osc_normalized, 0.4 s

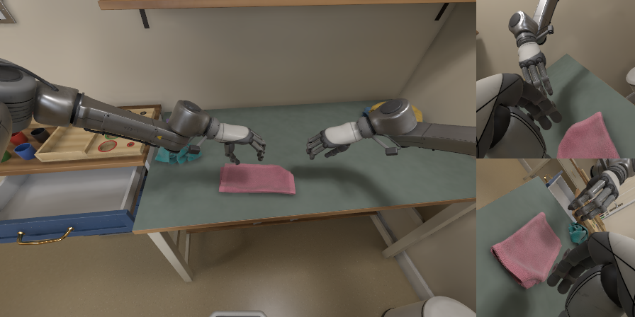R 627 -287 900, 29 15 -95, -7 99 14, 42, tips 14 21 134, 25 80 135, 7 80 135, -11 80 131. L 582 -32 926, 3 -32 -95, -8 94 -32, 59, tips 12 -13 134, 25 -89 135, 6 -89 135, -12 -89 131. Base. Head 0 46. Camera 137 -1 1392, 69 0 -72, 0 -100 0

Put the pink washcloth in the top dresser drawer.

[0.000, 0.000, 0.000, 0.000, 0.000, 0.000, 0.19, 0.000, 0.000, 0.000, 0.000, 0.000, 0.000, 0.000, 0.000, 0.000, 0.000, 0.000, 0.000, 0.041, 0.052, -0.028, 0.256, -0.074, -0.054, -0.15, 0.000, 0.000, 0.000, 0.000, 0.000, 0.000, 0.000, 0.000, 0.000, 0.000, 0.000, 0.000, 0.000, 0.000, 0.000, 0.000, 0.000]
